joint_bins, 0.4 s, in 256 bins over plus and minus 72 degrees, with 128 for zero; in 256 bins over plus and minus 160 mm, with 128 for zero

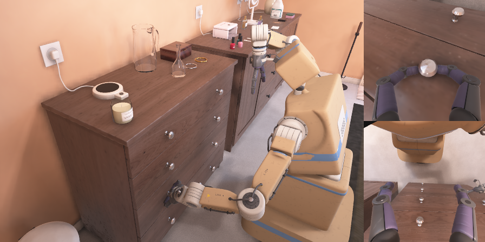R joints 172 -18 -112 47 45 114 -160, 324 54 503, -15 -1 -99, 0 100 0, 126, tips 0 -74 146, 0 74 147. L joints 24 65 1 83 -50 9 -3, 530 488 58, 64 -39 -66, 0 86 -50, 30, tips 0 29 130, 0 -18 130. Torso joints 17. Camera 28 1172 1020, 45 -70 -55, -84 -54 1

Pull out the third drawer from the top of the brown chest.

128 128 128 128 128 128 128 255 128 128 128 128 128 128 128 128 128 128 128 128 128 46 128 128 128 128 132 128 128
